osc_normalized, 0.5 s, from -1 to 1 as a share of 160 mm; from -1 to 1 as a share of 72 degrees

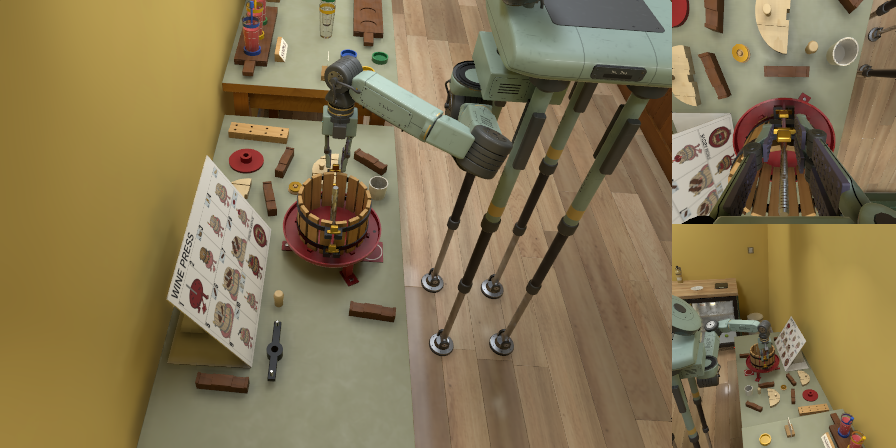R 584 195 221, 0 9 -100, -100 0 0, 26. Base. Camera 623 1274 1180, -3 -67 -74, -100 -2 6

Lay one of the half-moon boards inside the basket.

[0.013, -0.087, 0.220, -0.002, 0.002, -0.045, 0.40, 0.000, 0.000, 0.000]
